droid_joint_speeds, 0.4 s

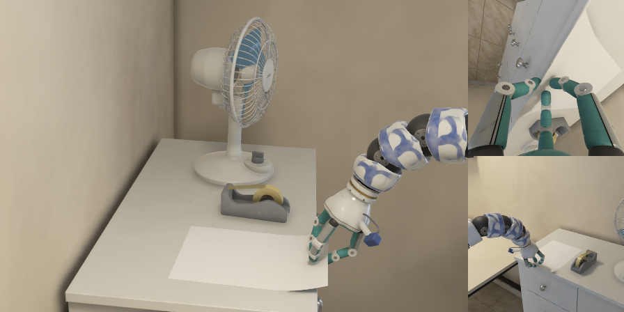R joints 2 1 -26 29 -46 -28 -22, 684 -118 24, 43 -1 -90, 90 -3 43, 17, tips 0 -17 146, 13 8 145, -14 8 146. Torso joints 839. Camera 746 983 666, 9 -92 -38, -99 -11 3

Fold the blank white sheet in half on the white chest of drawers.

[-0.04, 0.01, 0.00, 0.01, -0.02, -0.02, 0.00, 0.90, 0.000, 0.007, 0.001, -0.004, -0.002, 0.001, 0.006, -0.004, 0.001, 0.000]
